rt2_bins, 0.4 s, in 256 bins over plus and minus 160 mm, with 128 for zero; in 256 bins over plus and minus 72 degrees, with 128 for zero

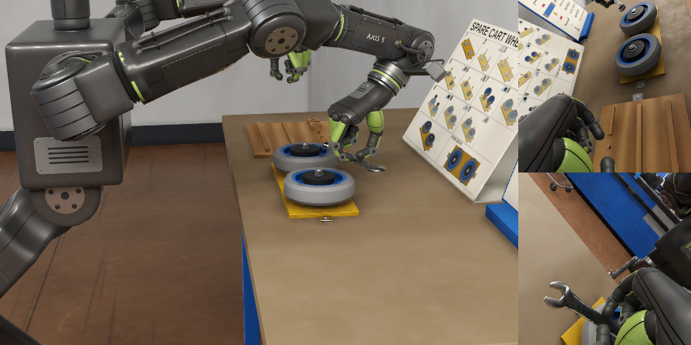R 478 -114 84, -9 -3 -100, -92 -37 9, 2, tips 17 34 106, 18 57 108, 7 45 64, -10 43 57, -22 41 52. L 421 368 122, 0 -1 -100, -50 86 0, 11, tips 17 -28 106, 17 -66 108, 6 -44 74, -9 -40 66, -21 -39 59. Base. Camera 210 -1453 508, 8 95 -31, 100 -9 -2

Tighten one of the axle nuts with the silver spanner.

0 131 130 127 128 128 128 255 128 128 128 128 128 128 128 128 128 128 128 128 128 128 128 131 130 126 128 128 128 224 128 128 128 128 128 128 128 128 128 128 128 128 128 128 128 130 129 128
